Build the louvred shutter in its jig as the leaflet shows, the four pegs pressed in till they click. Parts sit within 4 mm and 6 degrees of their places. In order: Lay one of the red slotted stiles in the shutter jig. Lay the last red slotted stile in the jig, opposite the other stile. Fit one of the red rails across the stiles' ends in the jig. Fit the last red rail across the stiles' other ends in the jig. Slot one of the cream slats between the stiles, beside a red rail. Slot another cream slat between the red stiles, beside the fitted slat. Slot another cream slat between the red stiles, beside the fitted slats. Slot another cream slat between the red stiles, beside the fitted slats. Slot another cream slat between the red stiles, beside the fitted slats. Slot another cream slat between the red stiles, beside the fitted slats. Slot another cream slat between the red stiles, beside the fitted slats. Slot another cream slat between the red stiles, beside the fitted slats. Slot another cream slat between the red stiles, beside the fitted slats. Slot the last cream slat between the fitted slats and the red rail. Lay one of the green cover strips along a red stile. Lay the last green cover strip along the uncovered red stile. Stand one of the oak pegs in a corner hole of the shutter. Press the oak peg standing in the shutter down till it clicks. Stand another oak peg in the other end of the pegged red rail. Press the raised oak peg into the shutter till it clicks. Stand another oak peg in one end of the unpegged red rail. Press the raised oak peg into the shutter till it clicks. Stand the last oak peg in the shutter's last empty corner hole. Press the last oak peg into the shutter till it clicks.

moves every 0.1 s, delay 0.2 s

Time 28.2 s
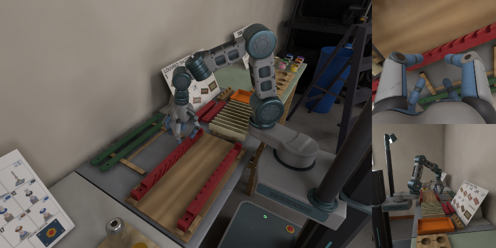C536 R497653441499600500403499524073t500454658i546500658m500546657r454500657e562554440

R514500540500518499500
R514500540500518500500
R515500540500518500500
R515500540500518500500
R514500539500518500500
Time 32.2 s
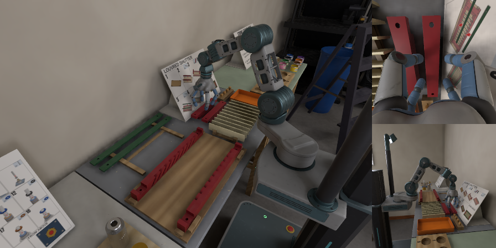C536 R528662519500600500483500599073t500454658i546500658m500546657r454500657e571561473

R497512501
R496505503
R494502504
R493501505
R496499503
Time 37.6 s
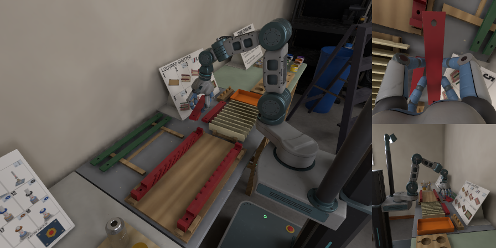C536 R518650488489599503455492589050t500465655i534500655m500534655r466500656e581553453

R487500446499485501500
R487500446499484501500
R486500447499484500500i469499485r531499484
R486500446500484500500i469499485r531499484
R486499446500485501500i469499485r531499484
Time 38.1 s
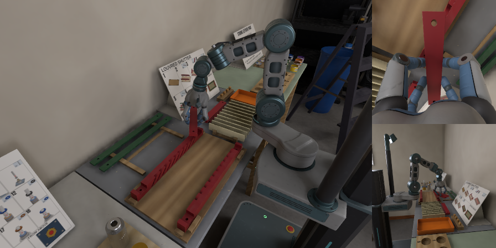C536 R510650460488599499431492572050t500465655i534500655m500534655r466500656e580552445

R487499446499485501500i469499485r531499484
R487500447499484500500i469499485r531499485
R486500446499484500500t500519493i469498485r531498485
R486500446499484501500i469498485r531498485
R486499446500485501500i469498485r531498484
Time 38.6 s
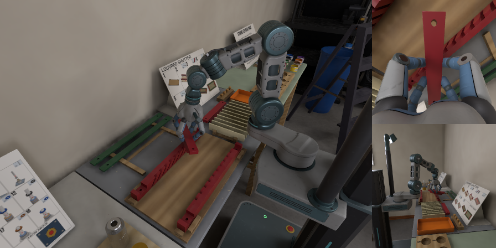C536 R501650431488599496413492549050t500465655i534500655m500534655r466500655e573552438

R487499447500485501500i469498485r531498484
R486500446499484501500i469498485r531498484
R486500446499484501500i469498485r531498484
R486500447500485501500i469498485r531498484
R487499446500485501500i469498485r531498484
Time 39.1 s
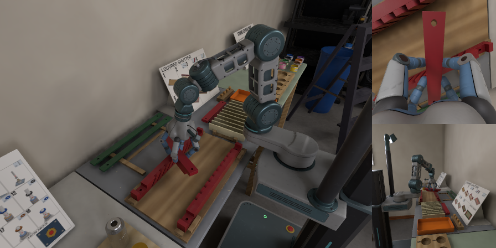C536 R492650402489599492403491522050t500465655i534500655m500534655r466500655e561553427

R487499447499485501500i469498485r531498484e478509475
R487500450499485501500i469498485r531498484e478510476
R489501457499487501500i469498485m499469485r531498485
R491502464499490501500i469498485m499469485r531498485
R495506477500493501500i469498485m499469485r531498484
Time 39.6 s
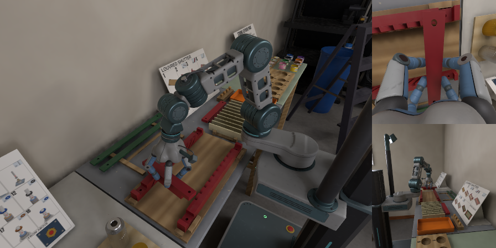C536 R484651374491599489401490494050t500465655i534500655m500534655r466500655e548557414

R497510487500496501500i469498485m499470485r531498484
R498509495i469498485m499470485r531498484
R499505498i469497485m499469485r531497485
R500502500499500500500i469497485m499469485r531497485
R501501501i469497485m499469485r532497484
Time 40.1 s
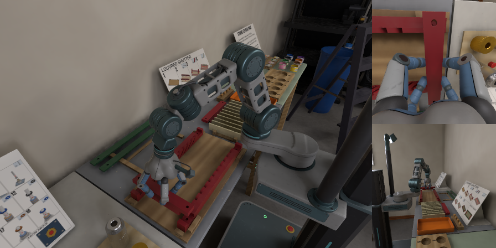C536 R481654363491599488402489482050t500465655i534500655m500534655r466500655e542560406

Ri469497485m499470485r532497484
Ri469497485m499470485r532497484
R500499500i469497485m499470485r532497484
Ri469497485m499470485r532497484
Ri469497485m499470485r532497484
R500501499i469497485m499470485r532497484
R499503498i469497485m499470485r532497484
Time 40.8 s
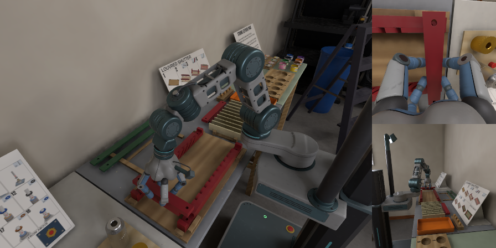C536 R481655363491599487402489483050t500465655i534500655m500534655r466500655e542560406

R499504498i469497485m499470485r532497484
R500504499i469497485m499470485r532497484
R500505500i469497485m499470485r532497484
R500506500i469497485m499470485r532497484
R500506501i469497485m499470485r532497484
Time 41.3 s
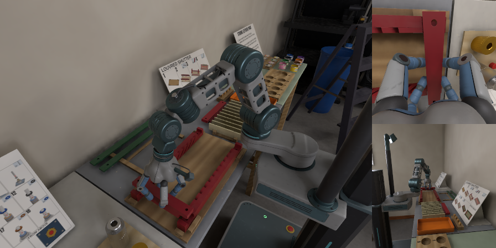C536 R480657362491599487402489483050t500465655i534500655m500534655r466500655e541561405

R501505501i469497485m499470485r532497484
R501505500i469497485m499470485r532497484
R500505500i469497485m499470485r532497484
R500505500i469497485m499470485r532497484
R500504501i469497485m499470485r532497484
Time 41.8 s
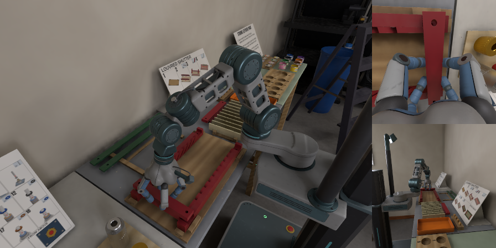C536 R480660362491599487402489483050t500465655i534500655m500534655r466500655e540562405

R501502502i469497485m499470485r532497484
R501502502502500499500i469497485m499470485r532497484
R500502500504500498500i469497485m499470485r532497484
R500504499505500497500i469497485m499470485r532497484
R499505498505500497500i469496485m499470485r532497484
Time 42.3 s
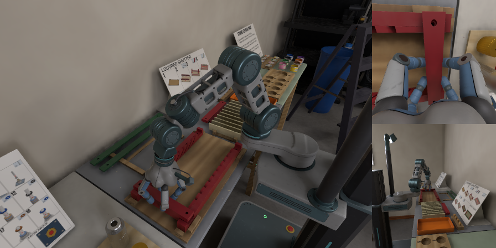C536 R481662363492599488402490482050t500465655i534500655m500534655r466500655e539562404

R499505499i469496485m499470485r532496484
R500505499502500499500i469496485m499470485r532496484
R500505500i470496485m499470485r532496484
Ri469496485m499470485r532496484
Ri469496485m499470485r532496484
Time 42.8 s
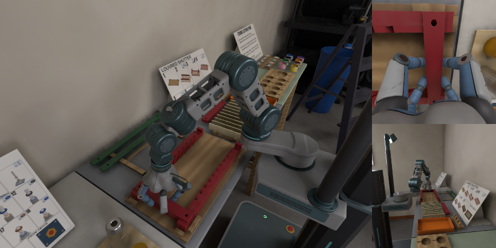C536 R480665362496600495402495482050t500465655i534500655m500534655r466500655e536565400

R500500500i469496485m499470485r532496484
Ri469496485m499470485r532496483
Rt500516494i475497489m499476489r526497488
Rt500506499i490499497m500490497r510499497
Rt500499500i501500500m500501500r499500500
Rt500497500i503500500m500503500r497500500
Rt500496500i504500500m500504500r496500500
Rt500491501i510500501m500509501r491500501
Rt500489501i511500501m500511501r489500501
Rt500493501i508500501m500508501r492500501
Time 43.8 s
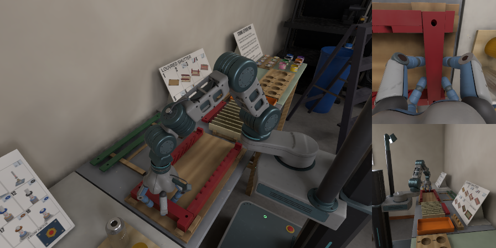C536 R480666362496600495402496482057t500462656i538500656m500538656r462500656e536565399

hold
Rm500501501r499500501
hold
R500497500
R500493500
R501484502
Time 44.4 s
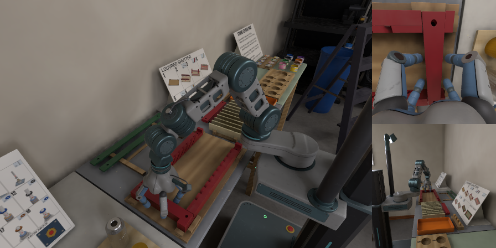C536 R480666362496600495402496482076t500452657i547500657m500548657r452500658e536565399

R502475504500501500500m500499500r501500500
R504474512500504500500t500503500i495500500m500494499r507500499
R507478521500506499500t500501501i499500501m500499500r501500500
R512487532500509499500t500504499i493500499m500493498r507500498
R516494541500512499500t500499500i501500500m500502500r498500500
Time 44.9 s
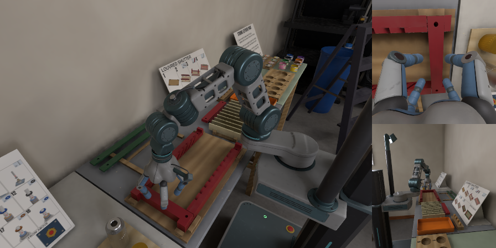C536 R482655365496600495401495486072t500454657i545500657m500545657r455500657e540562403

R518498548501514499500t500499500i502500500
R518500550501515499500
R518500551500516499500
R518500551500515499500
R518500551500515499500
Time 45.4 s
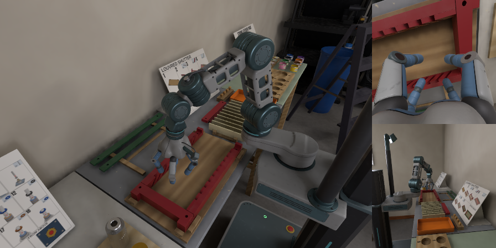C536 R491653389496600496401496510073t500454657i546500657m500546657r454500657e551555417

R519500551501515498500
R519500551501515498500
R518500551501515499500
R518500551500516499500
R518500550500516499500
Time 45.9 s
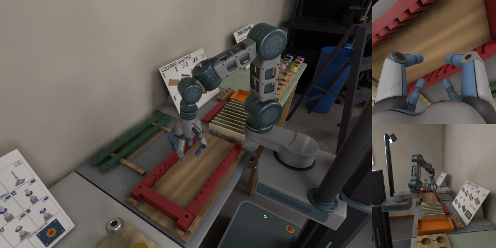C536 R502653416496600497407498537074t500454657i546500657m500546657r454500657e565552431

R518500551501515499500
R519500551501515499500
R519500551500515499500e518500517
R518500550500515499500e515500516
R518499551501515499500e513500513
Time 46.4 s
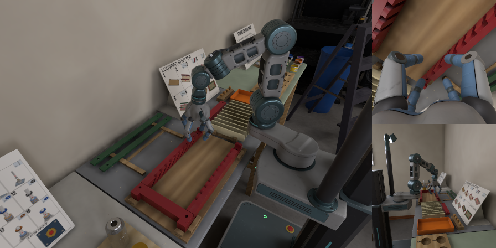C536 R513653442497600498422499562074t500454657i546500657m500546657r454500657e577551440

R518499550501515499500e511500512
R518500551501515499500
R519500551500516499500
R519500550500515499500
R518500551501515499500
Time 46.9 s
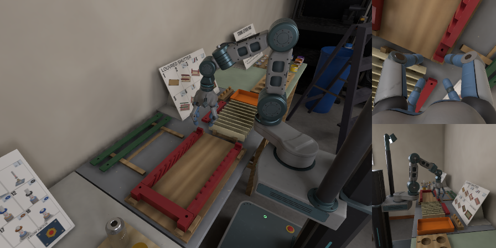C536 R524653469498600499442500581074t500454657i546500657m500546657r454500657e584551447

R518500551501515499500
R518500550501515499500
R517501547501514500500
R515502543501513500500
R512507535501511499500
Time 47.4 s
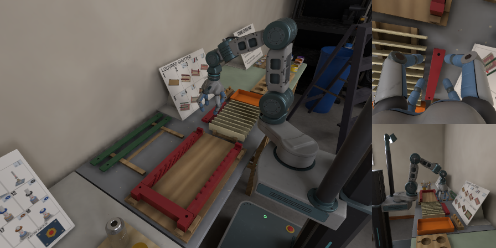C536 R535653496499600499467500594074t500454657i546500657m500546657r454500657e585552455

R509513525501508499500
R505518514501504500500
R503519506501502500500
R501514502
R500508500
